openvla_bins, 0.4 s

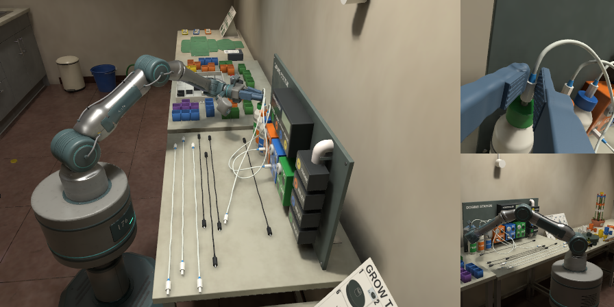R 140 -256 1512, 92 23 -33, -40 51 -76, 11. Base. Camera 849, 1 -83 -56

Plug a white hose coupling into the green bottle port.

127 137 134 128 128 128 0 128 128 128
